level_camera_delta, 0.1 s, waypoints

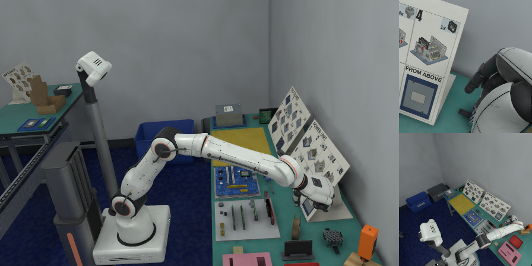R 352 897 1089, 0 93 37, 100 0 1, 57, tips 21 13 176, 21 120 178, 8 62 106, -14 57 94, -30 56 85. Base. Camera 1048, -4 46 89, 100 9 0

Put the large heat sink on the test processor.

R533508451496500498500t500500500i500500500m500500500r500500499l500500500 B500500500
